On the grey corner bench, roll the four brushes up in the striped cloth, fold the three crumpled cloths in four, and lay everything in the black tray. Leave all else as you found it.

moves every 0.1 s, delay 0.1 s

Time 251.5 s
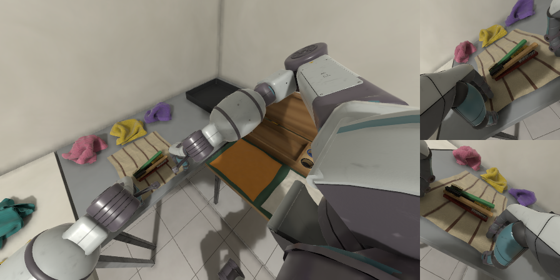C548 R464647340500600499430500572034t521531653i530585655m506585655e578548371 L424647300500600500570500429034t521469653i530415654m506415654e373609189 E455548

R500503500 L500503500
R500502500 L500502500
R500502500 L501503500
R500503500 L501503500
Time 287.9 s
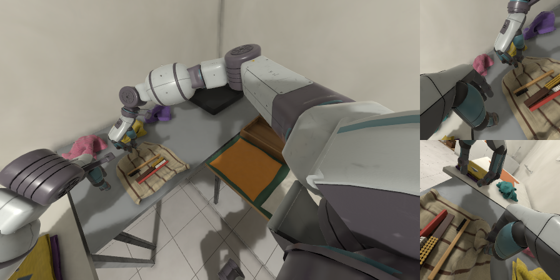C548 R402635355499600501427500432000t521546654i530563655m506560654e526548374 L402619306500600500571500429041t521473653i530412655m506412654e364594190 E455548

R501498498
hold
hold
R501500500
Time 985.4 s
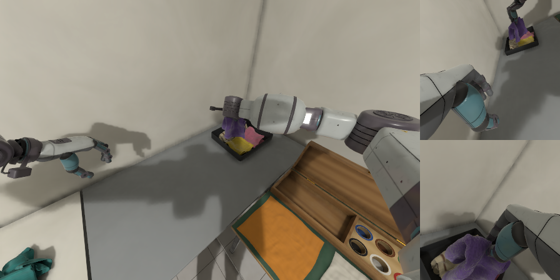C542 R539615427517593533540463584002t515546653i527565654m506571655e617564325 L394606328503600507462508408049t521477653i530408655m506408654e327545201 E490542

R529497516502508499500e503498499
R529499516502508499500e502499499
R528500516501508499500e501500500
R528497516501508500500e500498500
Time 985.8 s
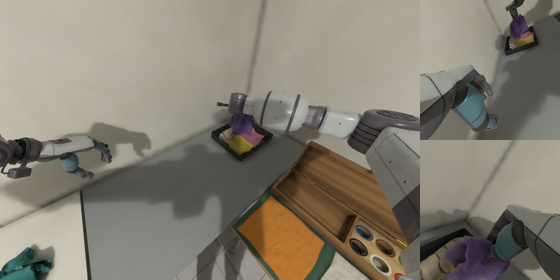C542 R550615433521592533548461578002t515546653i527565654m506571655e618564325 L394606328503600507462508408049t521477653i530408655m506408654e327545201 E490542

R528500515501508499500e499500501
R528499516502508499500e498500501
R527500516502508499500e497500502
R527500517502507498500e497500502
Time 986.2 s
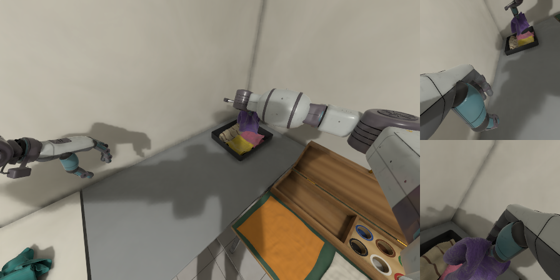C542 R562614440526591532557459572002t515546653i527565654m506571655e618564325 L394606328503600507462508408049t521477653i530408655m506408654e327545201 E490542

R528502516502507498500e496501503
R528502516503507497500e495502503
R527501517504507496500e494502503
R526504517504506496500e493503504
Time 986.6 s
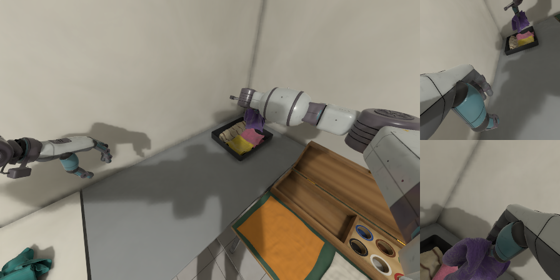C542 R576614448532589532563455563002t515546653i527565654m506571655e615564326 L394605328503600507462508408049t521477653i530408655m506408654e327545201 E490542

R526505516504506496500e492503505
R524504514504506496500m500485493
R520503512503505496500
R515503509502504497500
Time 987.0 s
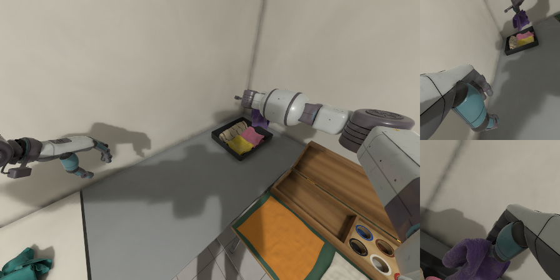C542 R586616454539586533566449556001t514546653i527565654m506571656e613565328 L394606328503600507462508408049t521477653i530408655m506408654e327545201 E490542

R510502507502503498500
R506501503
hold
hold
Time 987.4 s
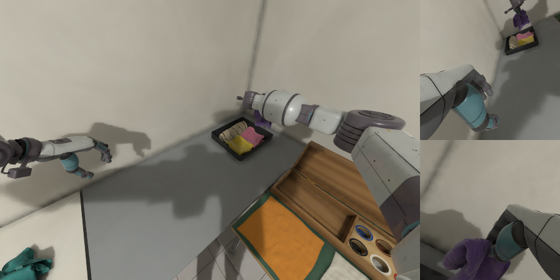C542 R591617457543584533566446551001t514546653i527565654m505571656e611566329 L394606328503600507462508408049t521477653i530408655m506408654e327545201 E490542

R500500500
hold
L500500500
hold
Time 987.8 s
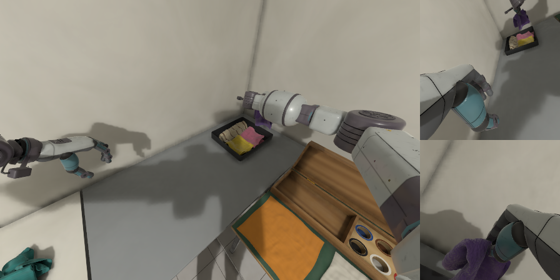C542 R591617457543584533566446551001t514546653i527565654m505571656e611566329 L394606328503600507462508408049t521477653i530408655m506408654e327545201 E490542

hold
hold
hold
hold
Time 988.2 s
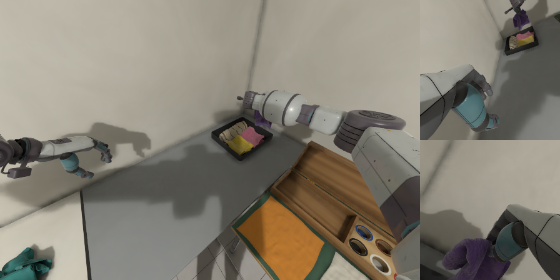C542 R591617457543584533566446551001t514546653i527565654m505571656e611566329 L394606328503600507462508408049t521477653i530408655m506408654e327545201 E490542

hold
hold
R501503502
R503507503501500499500
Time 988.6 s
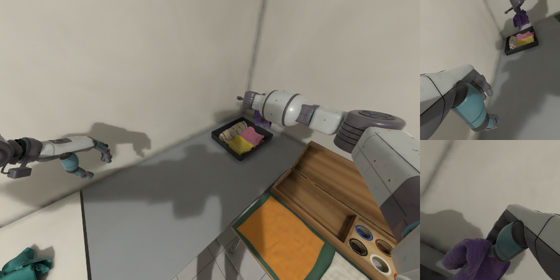C542 R591617457543584533566446551001t514546653i527565654m505571656e611566329 L394606328503600507462508408049t521477653i530408655m506408654e327545201 E490542

R504512504
R503514505501500499500
R502515504502500499500
R500515502502500498500e495505502
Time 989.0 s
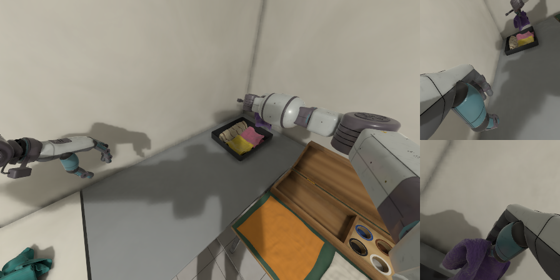C542 R592621459544583534566444551001t514546653i527565654m505571656e609569329 L394606328503600507462508408049t521477653i530408655m506408654e327545201 E490542

R498515500502500498500
R496514499502500498500
R495515496501500498500
R493515494501500498500
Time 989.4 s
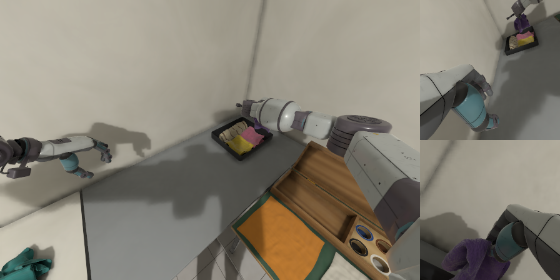C542 R592627459546581536564441549001t514546653i527565654m505571656e607571330 L394605328503600507462508408049t521477653i530408655m506408654e327545200 E490542

R491513494
R490511494
R490510493
R489510492
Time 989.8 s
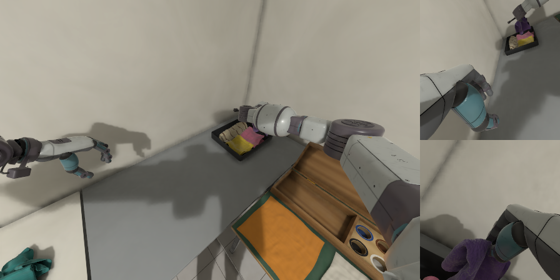C542 R588633457548580537563440549001t514546653i527565654m505571656e606575329 L394605328503600507462508408049t521477653i530408655m506408654e327545200 E490542

R489509492e496502501
R490509493e496502501
R491510493e497504501
R491513492
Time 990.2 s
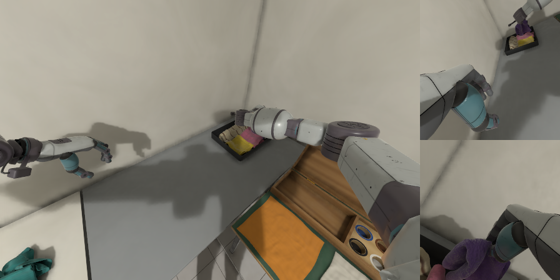C542 R584637454548580537563440549001t514546653i527565654m505571656e605576330 L394606328503600507462508408049t521477653i530408655m506408654e327545201 E490542

R491511493
R491509494
R490512492
R490512492
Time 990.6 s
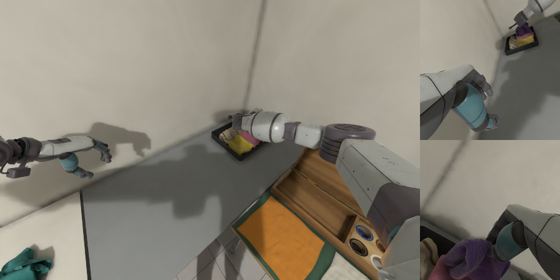C542 R580641450548580537563440549001t514546653i527565654m505571656e604579329 L394605328503600507462508408049t521477653i530408655m506408654e327545200 E490542

R490510493
R491510493
R491511493
R491511493
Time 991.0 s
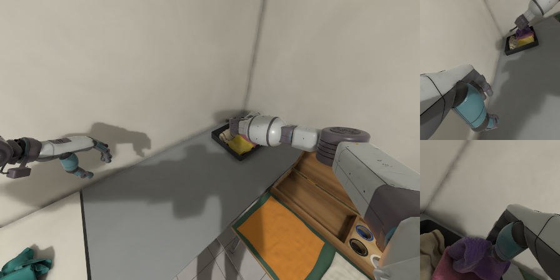C542 R576647447548580537563440549001t514546653i527565654m505571656e602582329 L394605328503600507462508408049t521477653i530408655m506408654e327545200 E490542

R490510493
R490510492e494503501
R490511492e494503501
R490510493e494505501
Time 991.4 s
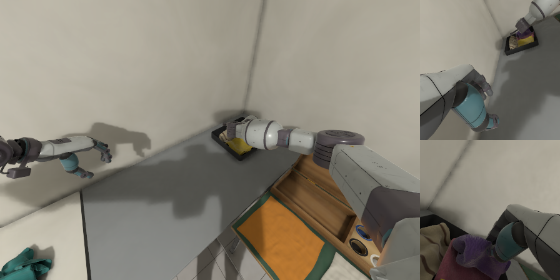C542 R572651444548580537563440549001t514546653i527565654m505571656e600584329 L394606328503600507462508408049t521477653i530408655m506408654e327545201 E490542

R490511492e495507501
R490509492
R490509492
R490510492
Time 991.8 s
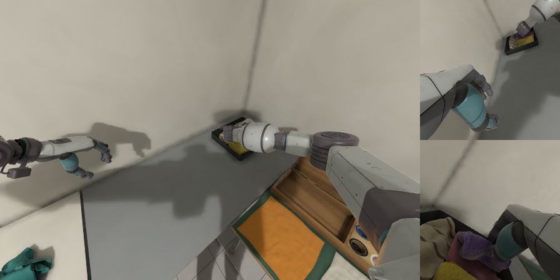C542 R568655441547580537563440549001t514546653i527565654m505571656e598586329 L394605328503600507462508408049t521477653i530408655m506408654e327545200 E490542

R491508493
R492507495
R494505496
R496504497
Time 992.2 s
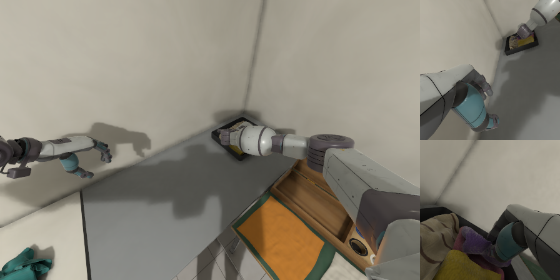C542 R563659438547580537563440549001t514546653i527565654m505571656e596589329 L394605328503600507462508408049t521477653i530408655m506408654e327545201 E490542

R498502498
hold
hold
hold
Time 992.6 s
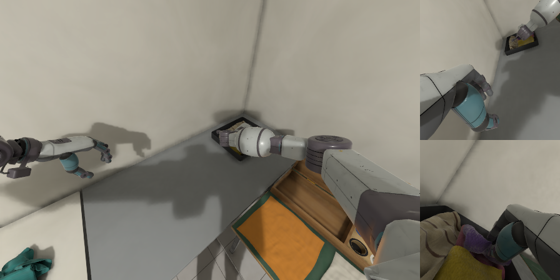C542 R563660437548580537563440549001t514546653i527565654m505571656e596590329 L394605328503600507462508408049t521477653i530408655m506408654e327545200 E490542

hold
R499502499
R497505497500501500500
R496507496
R496506497
hold
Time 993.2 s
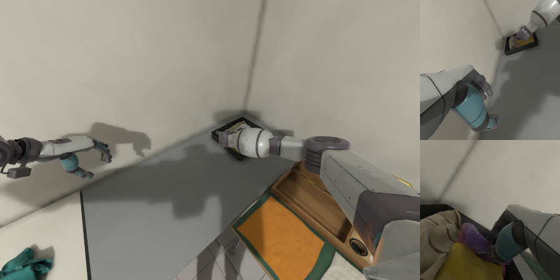C542 R562662436548580537563440549001t514546653i527565654m505571656e595591329 L394606328503600507462508408049t521477653i530408655m506408654e327545201 E490542

hold
R500500500
hold
Rt511536485
Rt510525491i502488494m501492495
Rt508504498i502505499m501503498
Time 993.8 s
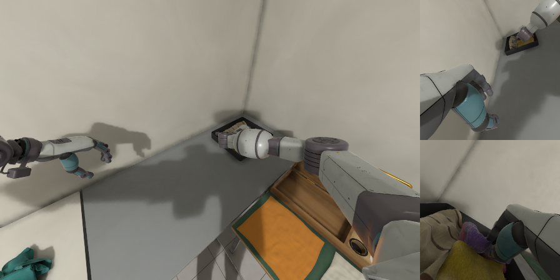C542 R561662436548580537563440548001t514546653i527565654m505571656e594591329 L394605328503600507462508408049t521477653i530408655m506408654e327545201 E490542

Rt507489501i502517501m501511499
Rt507485501i501517501m501511500
Rt505485501i501514500m500509500
Rt501494500i500504500m500503500
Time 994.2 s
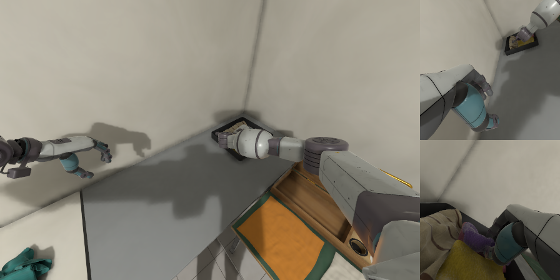C542 R561662436548580537563440548022t521538653i530580655m506581655e594591329 L394605328503600507462508408049t521477653i530408655m506408654e327545201 E490542

Rt500499500
Rt499501500i500498500
Rt499501500
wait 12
R498497499
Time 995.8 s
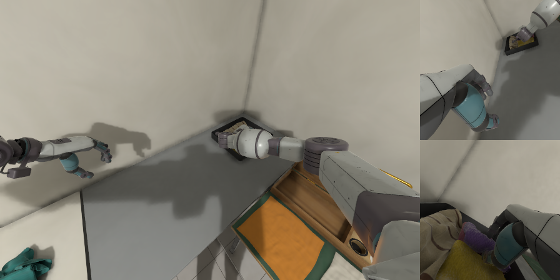C542 R561662436548580537563440548031t521532653i530583654m506584655e594591329 L394605328503600507462508408049t521477653i530408655m506408654e327545200 E490542

R496493497
R494488495e504492502
R494485494e505491502
R494483494499500501500e505491501
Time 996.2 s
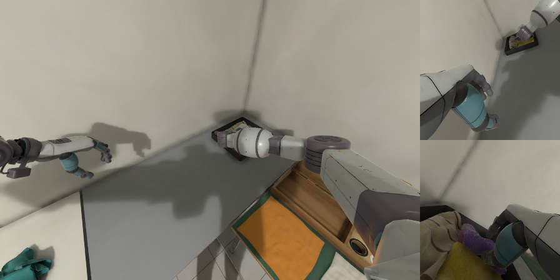C542 R559658434548580537563440548031t521532653i530583654m506584655e596589329 L394605328503600507462508408049t521477653i530408655m506408654e327545200 E490542

R494484494e506492500
R494483495499500501500
R494484495499500501500
R496481497499500502500
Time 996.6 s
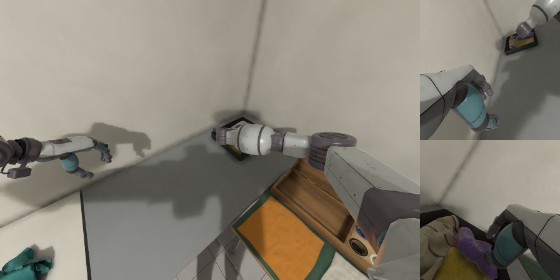C542 R557652431546581536564441549031t521532653i530583654m506584655e597587329 L394606328503600507462508408049t521477653i530408655m506408654e327545201 E490542

R498481496498499502500
R499482495497499503500
R499481496497499504500e510488499
R499481496497499504500e510487499
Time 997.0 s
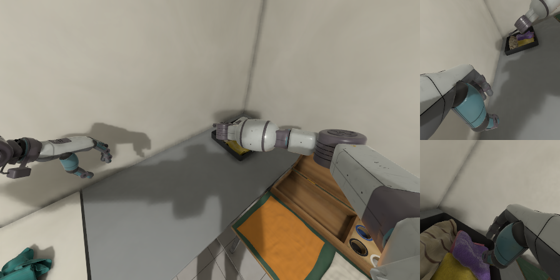C542 R555643429542584534566446552031t521532653i530583654m506584655e602582329 L394605328503600507462508408049t521477653i530408655m506408654e327545201 E490542

R500481496497499503500e511488499
R501485496497499503500
R501486497497499503500
R501488498
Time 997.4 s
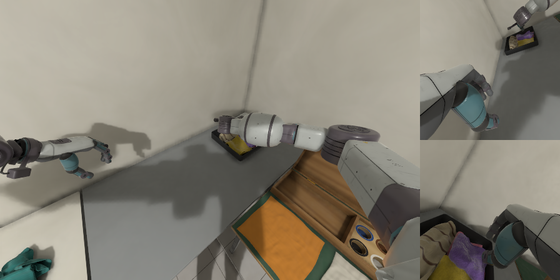C542 R555637428538587531567451555031t521532653i530583654m506584655e606579328 L394605328503600507462508408049t521477653i530408655m506408654e327545200 E490542

R501492498499499501500
hold
R500498500500500501500
hold
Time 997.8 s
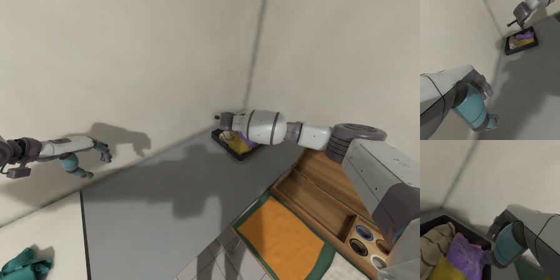C542 R555634427536588530568453556031t521532653i530583654m506584655e608577328 L394605328503600507462508408049t521477653i530408655m506408654e327545200 E490542

hold
R502494500499498500500t500498500i500502500m500502500
R504486499498496501500t500495500i500505500m500505500
R508476498498494502500t500492500i500509500m500508500
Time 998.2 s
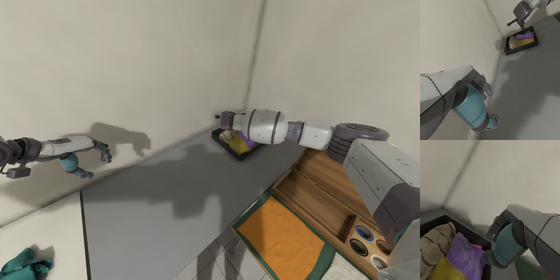C542 R556632427535589530567454558033t521531653i530585654m506585655e609576327 L394605328503600507462508408049t521477653i530408655m506408654e327545200 E490542

R510471496497492503500t500490500i500510500m500510500e525480490
R512469495497491503500t500489500i500511500m500511500e527478488
R512468495497491503500t500489500i500510500m500511500e527480486
R512470495497491503500t500489500i500511500m500511500e526483484
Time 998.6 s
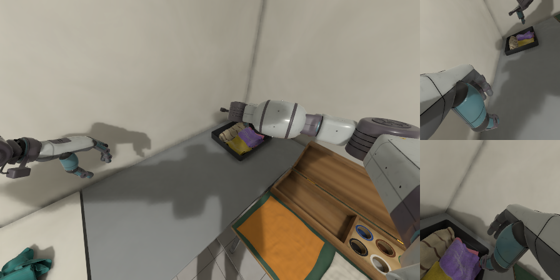C542 R560620425529591530561458567058t521519653i530598655m506598655e618569323 L394605328503600507462508408049t521477653i530408655m506408654e327545200 E490542

R513470495497491503500t500490500i500509500m500509500e526483483
R514470494498491502500e526483482
R514471492499491501500e525484481
R515470491500491500500e525485479
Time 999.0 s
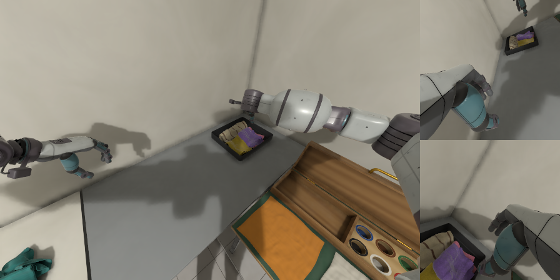C542 R565608423522593530553463576079t521508653i530608655m506608655e629562316 L394606328503600507462508408049t521477653i530408655m506408654e327545200 E490542

R516469492500490500500e526484477
R517472491500490501500
R517473490500491501500
R516475491500492500500
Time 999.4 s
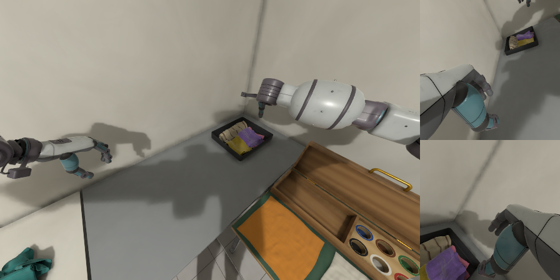C542 R571595419517593533541463583080t521508653i530608655m506608655e640556307 L394606328503600507462508408049t521477653i530408655m506408654e327545200 E490542

R514479492500493500500
R511485494500494500500
R508489496500496500500
hold
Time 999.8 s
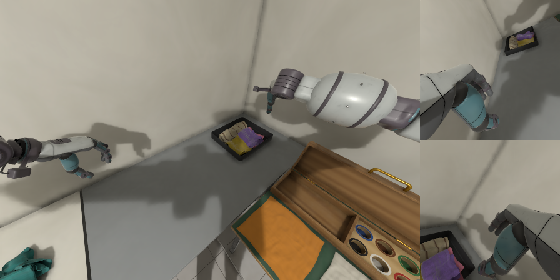C542 R577587416514593535533462587080t521507653i530608655m506608655e647552298 L394605328503600507462508408049t521477653i530408655m506408654e327545201 E490542

R501498500
hold
R500500500
hold
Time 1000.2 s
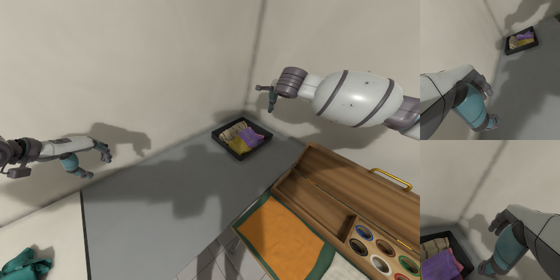C542 R577586416514593535532463587080t521507653i530608655m506608655e648551297 L394606328503600507462508408049t521477653i530408655m506408654e327545200 E490542

hold
hold
hold
hold
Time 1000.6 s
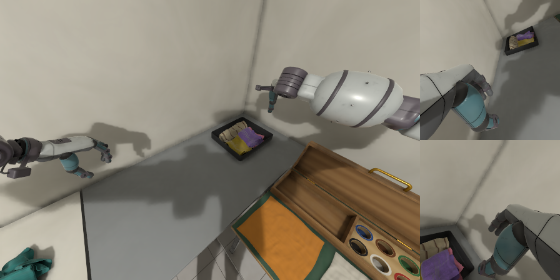C542 R577586416514593535532462587080t521507653i530608655m506608655e648551297 L394605328503600507462508408049t521477653i530408655m506408654e327545201 E490542

hold
hold
hold
hold
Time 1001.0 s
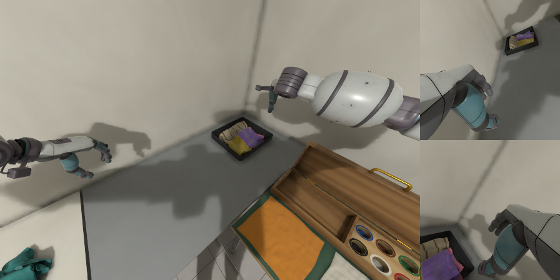C542 R577586416514593535532463587080t521508653i530608655m506608655e648552297 L394606328503600507462508408049t521477653i530408655m506408654e327545200 E490542

done
